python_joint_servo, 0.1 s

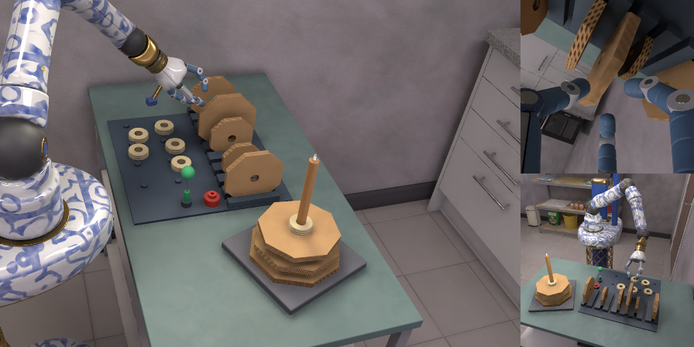R joints -71 50 -27 95 -53 23 18, 543 380 176, 70 -5 -71, 7 100 -1, 39, tips 0 -28 147, 24 14 146, -24 14 146. Torso joints 580. Base. Camera 43 -947 1091, 37 68 -63, 91 -39 11
arm.servo_j([-1.240, 0.870, -0.465, 1.660, -0.919, 0.409, 0.310])
arm.gripper.move(0.039)
arm.move_thumb(0.000, -0.028, 0.147)
arm.move_index(0.024, 0.014, 0.146)
arm.move_middle(-0.024, 0.014, 0.146)
torso.move(0.580)
base.move(0.000, 0.000, 0.000)

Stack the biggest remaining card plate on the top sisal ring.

arm.servo_j([-1.236, 0.879, -0.469, 1.655, -0.923, 0.397, 0.317])
arm.move_thumb(0.000, -0.027, 0.146)
arm.move_index(0.024, 0.014, 0.147)
arm.move_middle(-0.024, 0.014, 0.147)
